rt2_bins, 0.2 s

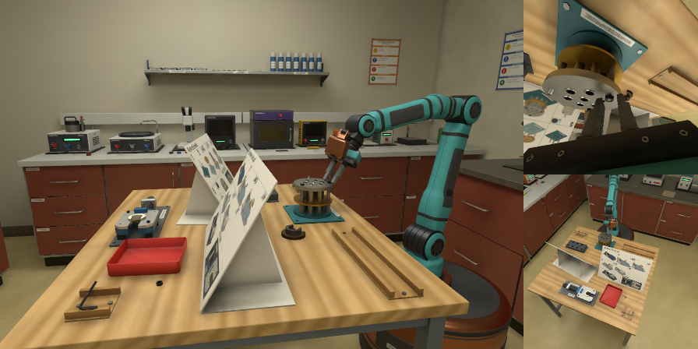R 510 313 990, 46 39 -80, -82 53 -22, 22. Base. Camera 587 1414 1262, 15 -96 -23, -99 -15 0

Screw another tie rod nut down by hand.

0 128 129 127 85 139 190 204 128 128 128
